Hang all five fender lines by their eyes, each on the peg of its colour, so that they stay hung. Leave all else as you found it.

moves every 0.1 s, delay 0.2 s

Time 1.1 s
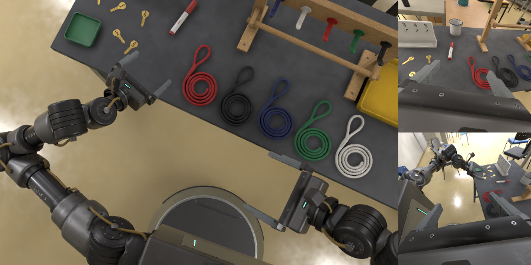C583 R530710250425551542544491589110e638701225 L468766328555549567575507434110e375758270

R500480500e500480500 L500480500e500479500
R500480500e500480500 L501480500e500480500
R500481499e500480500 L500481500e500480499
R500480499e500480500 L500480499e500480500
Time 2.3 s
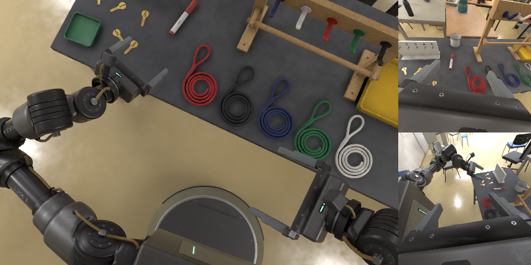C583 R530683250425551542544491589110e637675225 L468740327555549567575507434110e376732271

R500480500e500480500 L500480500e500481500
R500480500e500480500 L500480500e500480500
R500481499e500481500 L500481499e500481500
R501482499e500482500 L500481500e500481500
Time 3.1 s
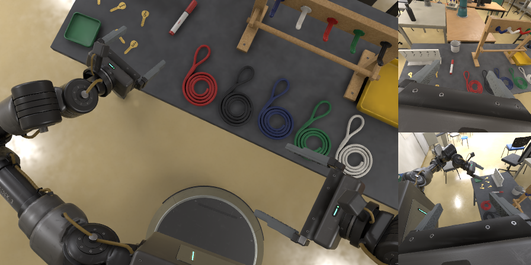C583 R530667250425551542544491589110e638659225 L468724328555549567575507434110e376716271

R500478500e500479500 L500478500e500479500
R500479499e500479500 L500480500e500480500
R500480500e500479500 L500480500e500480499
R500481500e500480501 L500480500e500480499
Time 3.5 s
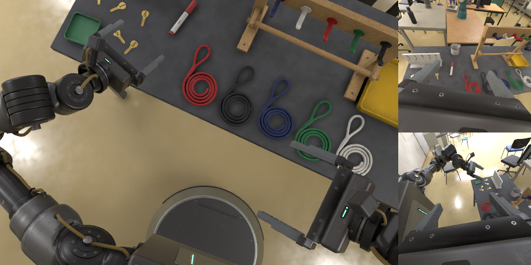C583 R530658250425551542544491589110e638650225 L468715328555549567575507434110e376707271

R500483500e501481501 L500482500e499481498
R500486499e501485501 L500486499e499484497
R500491500e501490500 L500491499e499490498
R500496500e500496500 L500496500e500495499
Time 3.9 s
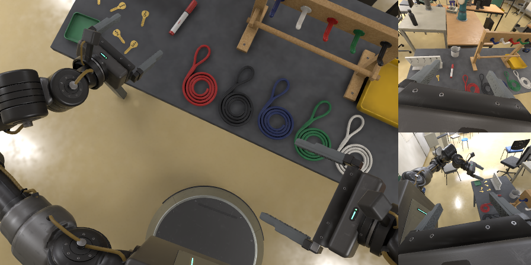C583 R530650250425551542544491589110e638642225 L468707328555549567575507434110e375698270

hold
hold
hold
hold
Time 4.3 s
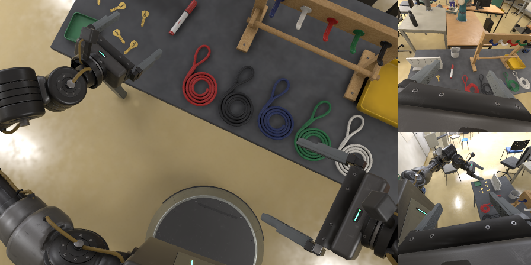C583 R530648250425551542544491589110e638639225 L468705327555549567575507434110e375696270

hold
L501500500
L506505503498500498500
L513513507494499496500
L521522510491499495500e516515513
L530530512489499494500e522518516
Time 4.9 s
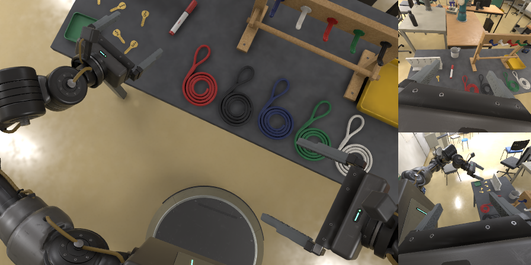C583 R530648249425551542544491589110e638639225 L468705328556549567575505434110e376697270

L539540513486499493500e529524519
L548548512484498493500e537528522
L557556508483498495500e545529524
L565563502482499497500e553528524
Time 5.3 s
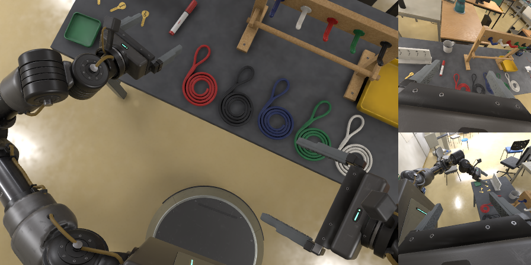C583 R530648250425551542544491589110e638639225 L480717333559554559575489435110e385705277

L571570495482500500500e559526523
L574573487483500503500e565523522
L573573480486500506500e569519519
L570571474490501509500e571514515
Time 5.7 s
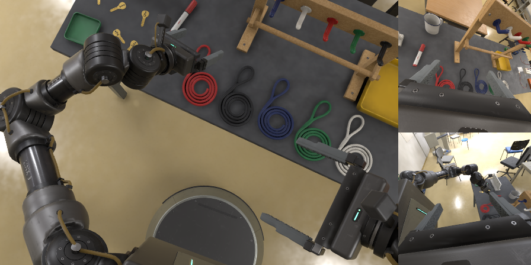C583 R530648250425551542544491589110e638639225 L506743334561565545575469442110e406716286

L564567471494502512500e572509511
R500499499 L556561471497502513500e570504507
L547553474501502513500e566501503
L538544479504503513500e560498500
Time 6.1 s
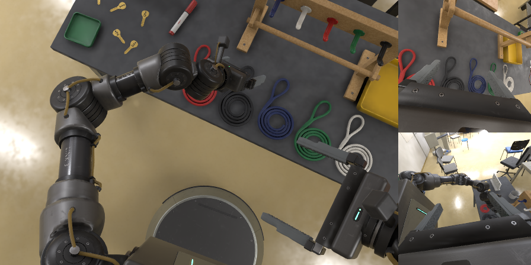C583 R530648250425551542544491589110e638639225 L534772325553578533578470446110e435722293

L530535484506503512500e553496497
L523527490507502510500e546495496
L518519494507502508500e537494496
L512512497506501506500e527496496
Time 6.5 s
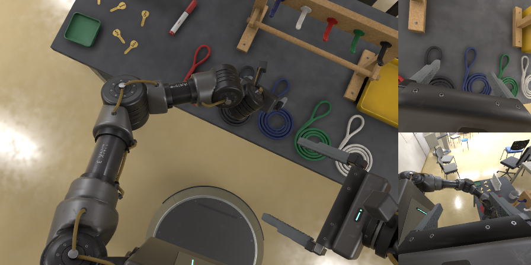C583 R530648250425551542544491589110e638639225 L551792316539585534580487442110e460722293

L508506499505501504500e519496497
L503504499
hold
hold
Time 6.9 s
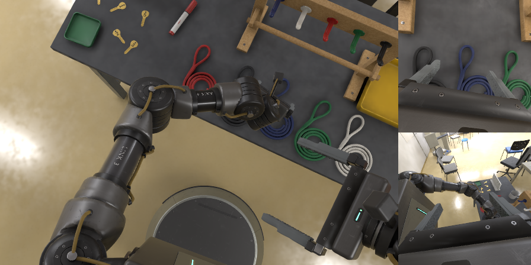C583 R530648250425551542544491589110e638639225 L557798315532585541580499440110e472720291

hold
hold
L500503500500501500460
L499506500500501500460
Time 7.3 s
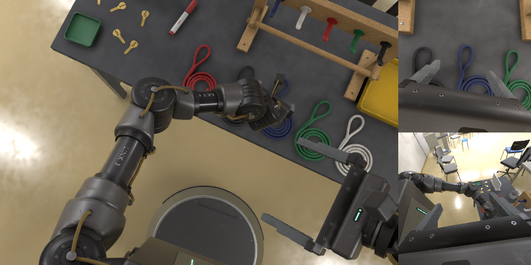C583 R530648250425551542544491589110e638639225 L557798314532585542580500440110e473720291

L498508500500501501460
L498508500500501500460
L499509500500501500460
L498511500500501500461
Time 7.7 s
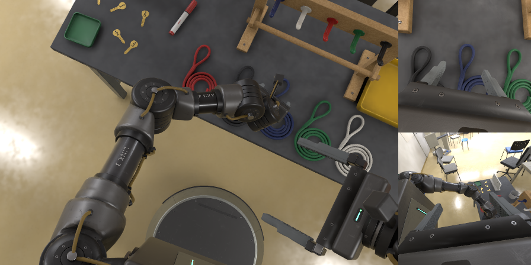C583 R530648250425551542544491589110e638639225 L557800315532585541579500439077e473721291

L500512499
L500512500
L500507500
hold
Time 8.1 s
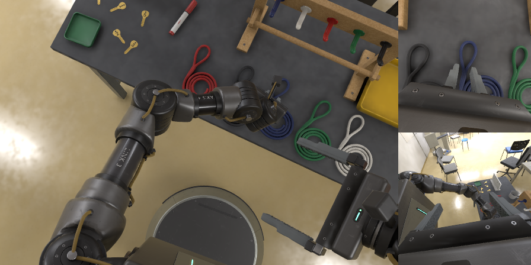C583 R530648250425551542544491589110e638639225 L556805314532585541578500438024e473722290

hold
hold
L500500500500500500476
hold
hold
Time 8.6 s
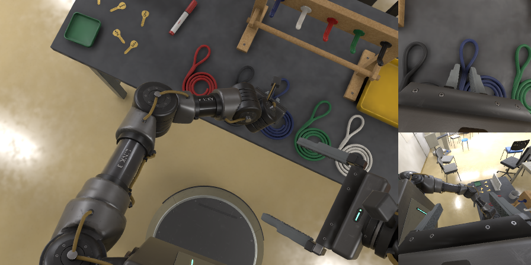C583 R530648250425551542544491589110e638639225 L556807314532585541578500438024e473723289

hold
hold
hold
hold
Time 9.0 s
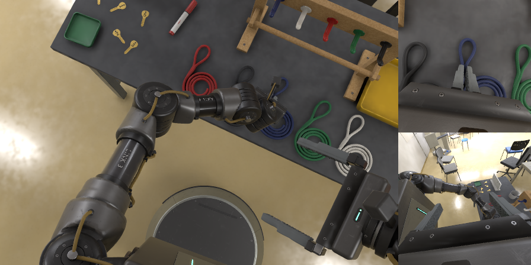C583 R530648250425551542544491589110e638639225 L556807315532585541578500438006e473723289

hold
L499491498
L497481495
L494468493
L492459491
L491452490
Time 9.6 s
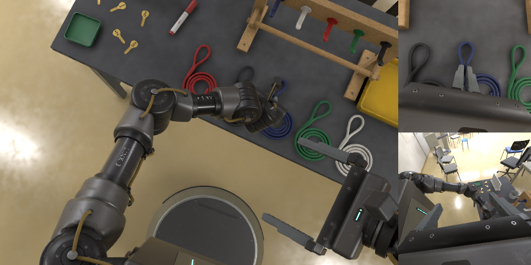C583 R530648250425550542544491589110e638639225 L556802313532585541578500438006e472722290

L491450492500500500500
L490449495501501499500
L489449498501501499500e496475513
L489447502502501498500e497458518
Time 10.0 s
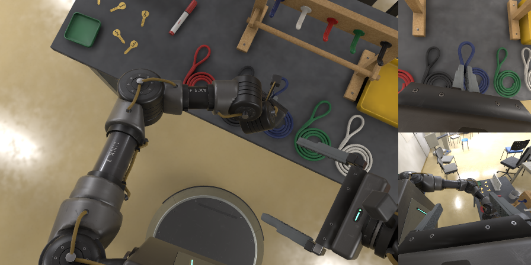C583 R530648250425550542544491589110e638639225 L552782310533585541578500437006e468716295

L488446506502501498500e496443521
L486445508503502498500e492434520
L486446509503502498500e489433516
L486445510503502498500e486428513
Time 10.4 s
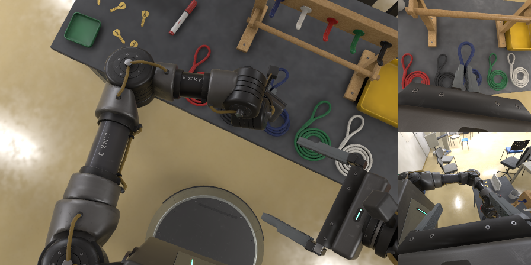C583 R530648250425550542544491589110e638639225 L547760311537582543577499436006e465701302

L486446510502502498500e482429507
Re501499500 L486447512502503497500e477443502
L486449517503502497500
L487455524503502498500
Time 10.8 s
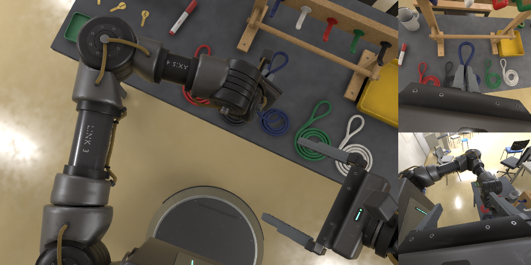C583 R530647250425550542544491589110e638638225 L541738315541579546575500434006e460672307

L490458532502502498500
L492472536501501498500
L495482538501501498500
L497491531
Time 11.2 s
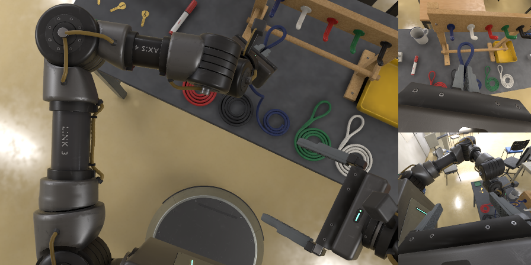C583 R530648249425550542544491589110e638639225 L536720325544576547573500432006e448659307

L499497520
L500499509501500500500
hold
hold
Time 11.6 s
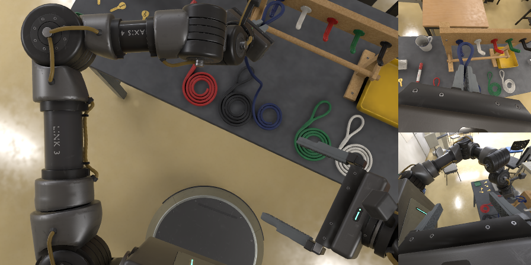C583 R530648250425551542544491589110e638639225 L535717337546575547573499431006e443660307

hold
hold
hold
hold
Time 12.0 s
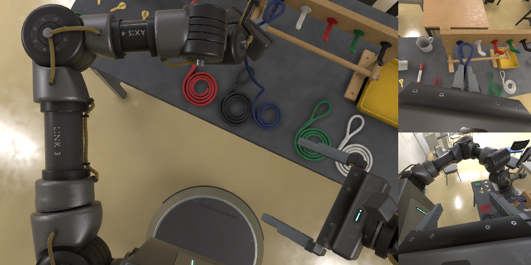C583 R530648249425550542544491589110e638639225 L535716337545575548573500431006e443660307

L500506500
L499513500
L499517501
L499517501
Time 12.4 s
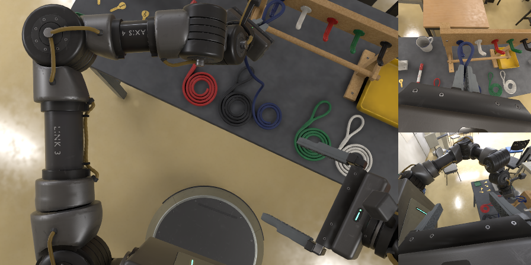C583 R530648250425551542544491589110e638639225 L535718337545575548573500431006e443660307

L500516503
L501516503
L503514504
L503513505
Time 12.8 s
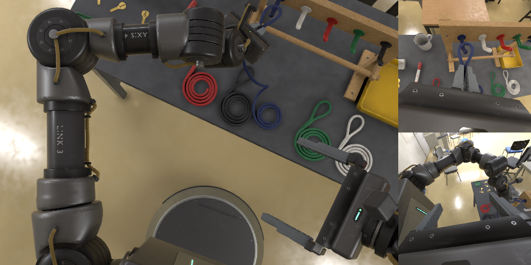C583 R530648250425551542544491589110e638639225 L535725338545575548573500431006e443665307

L503511505
L502509505500500500524
L501506503
hold
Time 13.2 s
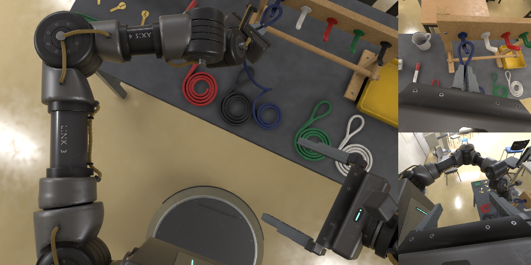C583 R530648250425551542544491589110e638639225 L536730340545575548573500431006e443669308

hold
L500500499
hold
hold
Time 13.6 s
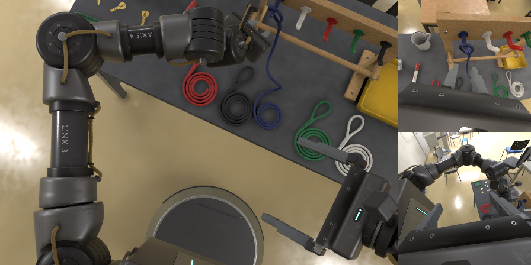C583 R530648250425551542544491589110e638639225 L537731340545575548573500431030e444670308

hold
hold
hold
hold
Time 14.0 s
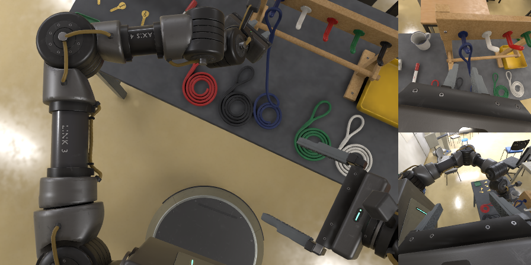C583 R530648250425551542544491589110e638639225 L537732340545575548573500431030e444670308

hold
hold
hold
hold
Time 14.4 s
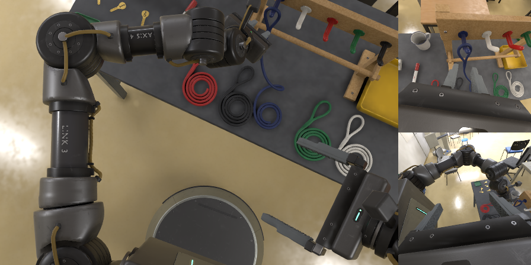C583 R530648250425551542544491589110e638639225 L537732340545575548573500431030e444670308

hold
hold
hold
hold
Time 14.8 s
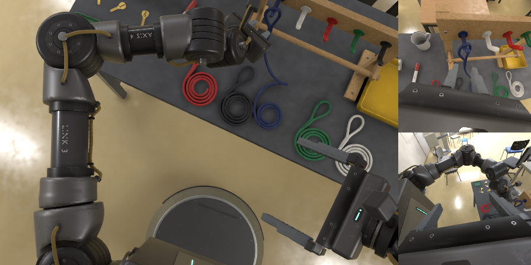C583 R530648250425551542544491589110e638639225 L537732340545575548573500431030e444670308

hold
hold
hold
hold
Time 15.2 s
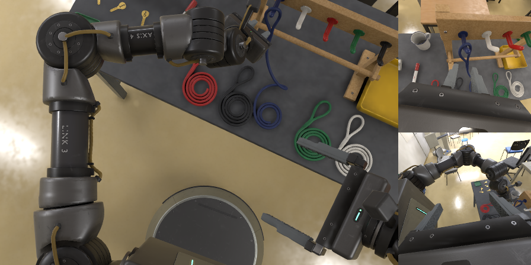C583 R530648250425551542544491589110e638639225 L537732340545575548573500431030e444670308

hold
hold
hold
hold
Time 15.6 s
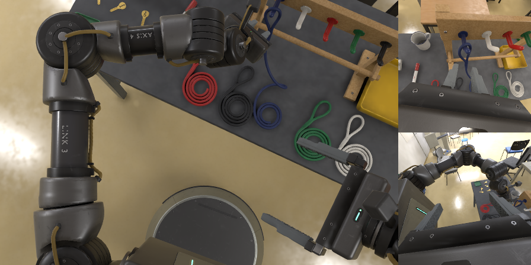C583 R530648250425551542544491589110e638639225 L537732340545575548573500431030e444670308

hold
hold
hold
L494499494
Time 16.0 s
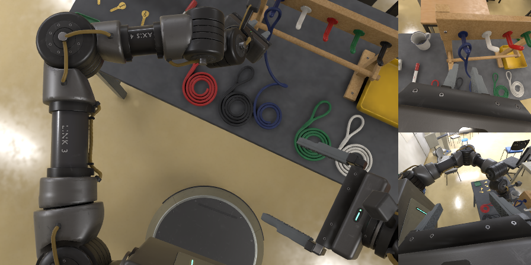C583 R530648250425551542544491589110e638639225 L537732340545575548573500431030e444670308

R500500500500500500460 L486497486
R499500500500500500460 L477496477499500500500e481492499
R499500499500500500460 L471497470498500501500e479490498
R499500499500500500460 L465501464496500504500e480489497
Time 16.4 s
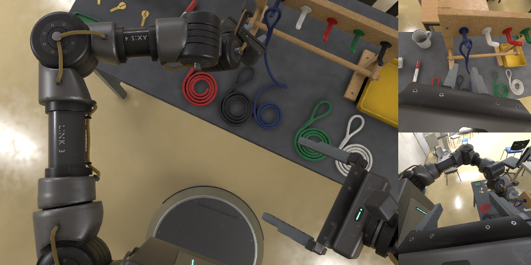C583 R530648250425550542544491589106e638639225 L533731337545575548573500431030e441670308

R500499499500500500460 L463504463494500505500e482490497
R500500500500500500460 L464509464493500507500e485492497
L466510468493500507500e488492497
L475509476494500506500
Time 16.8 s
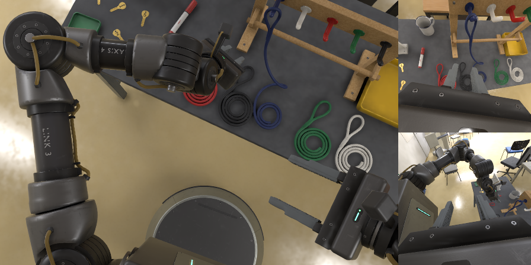C583 R530648249425551542544491589049e638639225 L519731322542580544573500431030e433666306

L484506485495500504500
L493502492
hold
hold
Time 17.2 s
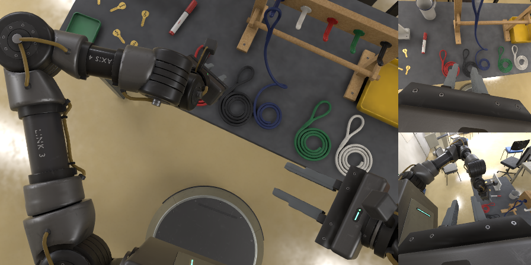C583 R530648250425550542544491589030e638639225 L510734314536585538573500431030e428664305

L500501500
hold
R500501504498502501500
R500505514494505503500
R500512529488510506500
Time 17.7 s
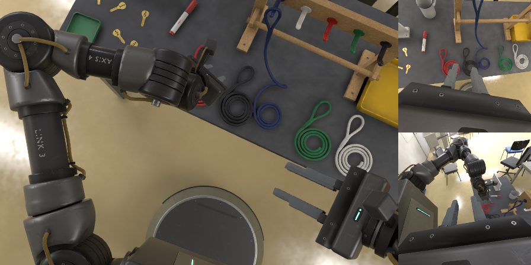C583 R530648250425550542544491589030e638639225 L510735313536586537573500431030e428664305

R500522545482516508500e493517517
R503536561476523510500e491522520 L500500501
R507555572472529510500e489529523
R514576578470534508500e486535525
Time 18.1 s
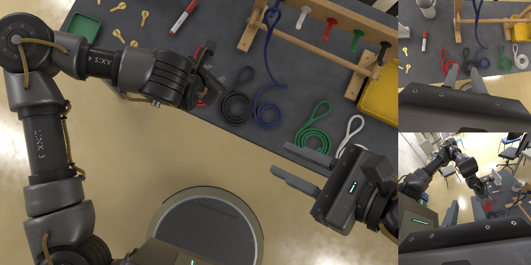C583 R530653260427552544556508583030e636644229 L509735313536586537573500431030e428664305

R522599578468539506500e482541526
R532620571469543502500e480546525
R542636556472545496500e478549523
R552646537475545490500e477551519 Le500501500
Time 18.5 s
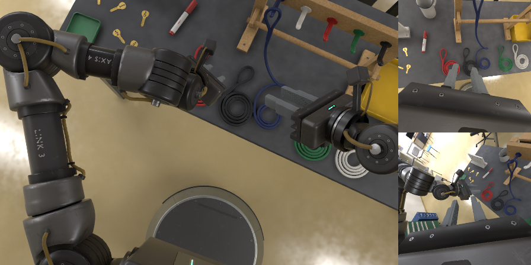C583 R535682291442564550581544539030e630658240 L509735313536586537573500431030e428663305

R558644517480542486500e476550515
R562631500485537482500e478550510
R562616488490532480500e478546507
R559596480494526479500e479541504
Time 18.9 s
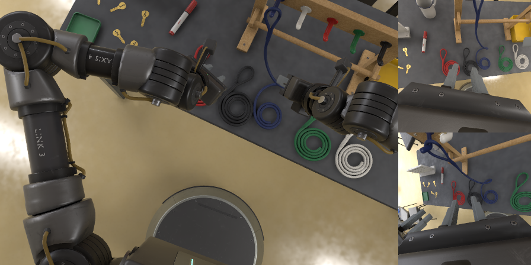C583 R555739308481586547588537469030e622678247 L509735314536586537573500431030e428664305

R553576478497520480500e482534502
R542554480499514483500e484527501
R530535485500510487500e488518501
R518520490501506492500
